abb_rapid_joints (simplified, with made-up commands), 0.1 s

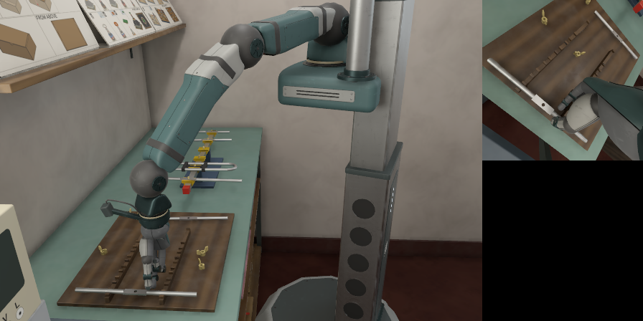R joints -72 88 48 45 140, 251 621 49, -23 55 -80, 30 -75 -60, 8, tips 15 30 124, 15 64 125, 6 43 74. Torso joints 792. Base. Camera -258 1147 623, 43 -82 -39, -89 -46 -3
MoveAbsJ [-72.0,87.5,48.2,44.6,140.2], v10, fine, tool0;
g_MoveTo 7.9;
Set_thumb [15.1,30.4,124.3];
Set_index [15.4,63.6,125.3];
Set_middle [6.5,43.2,74.0];
Set_torso [791.8];
Set_base [0.0,0.0,0.0];

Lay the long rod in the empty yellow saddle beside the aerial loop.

MoveAbsJ [-72.3,90.9,43.3,46.1,140.6], v200, fine, tool0;
g_MoveTo 7.3;
Set_thumb [15.1,30.1,124.3];
Set_index [15.0,64.2,125.1];
Set_middle [6.4,42.8,73.8];
